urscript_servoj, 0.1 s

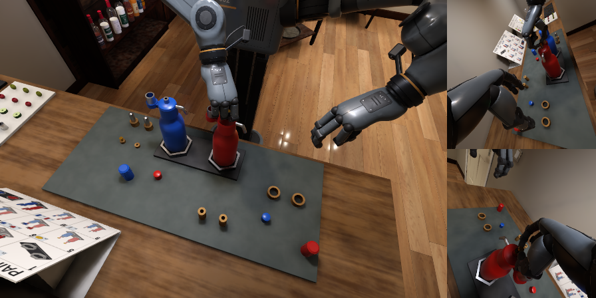R joints 121 55 -105 123 77 -44 74, 517 55 261, -1 3 -100, 87 50 1, 1, tips 17 33 107, 25 57 109, 6 44 65, -13 42 58. L joints 119 99 -109 103 136 -63 -41, 540 317 308, 0 0 -100, -51 86 0, 69, tips 17 -4 124, 27 -89 125, 6 -89 125, -13 -41 66. Torso joints 720. Base. Camera 910 147 704, -54 -13 -83, -28 96 4
servoj([2.1100, 0.9658, -1.8281, 2.1497, 1.3408, -0.7762, 1.2834]) # right
rq_move(252) # right
set_thumb([0.017, 0.033, 0.107]) # right
set_index([0.025, 0.057, 0.109]) # right
set_middle([0.006, 0.044, 0.065]) # right
set_ring([-0.013, 0.042, 0.058]) # right
servoj([2.0836, 1.7203, -1.8972, 1.8062, 2.3725, -1.1000, -0.7167]) # left
rq_move(73) # left
set_thumb([0.017, -0.004, 0.124]) # left
set_index([0.027, -0.089, 0.125]) # left
set_middle([0.006, -0.089, 0.125]) # left
set_ring([-0.013, -0.041, 0.066]) # left
set_torso([0.720])
set_base([0.000, 0.000, 0.0000])

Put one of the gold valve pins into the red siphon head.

servoj([2.1060, 0.9674, -1.8311, 2.1549, 1.3298, -0.7747, 1.2913]) # right
rq_move(255) # right
set_thumb([0.018, 0.036, 0.106]) # right
set_index([0.025, 0.053, 0.107]) # right
servoj([2.0838, 1.7211, -1.8972, 1.8070, 2.3722, -1.1001, -0.7164]) # left
set_thumb([0.017, -0.003, 0.124]) # left
set_base([0.000, 0.000, -0.0004])
